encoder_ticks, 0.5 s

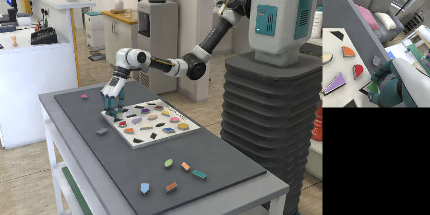R joints 27 17 87 29 -78 -20, 571 -305 858, 0 0 -100, 94 34 0, 22, tips 15 27 124, 23 65 126, 6 63 125, -10 43 58, -22 41 52. Torso joints 359. Base. Camera 1205 755 1426, -58 -71 -41, -77 63 0
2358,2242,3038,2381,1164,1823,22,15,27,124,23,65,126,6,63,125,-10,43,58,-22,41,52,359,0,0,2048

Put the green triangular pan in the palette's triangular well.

2348,2237,3016,2380,1194,1806,6,16,41,121,22,57,124,6,57,123,-10,43,57,-21,42,51,359,0,0,2048
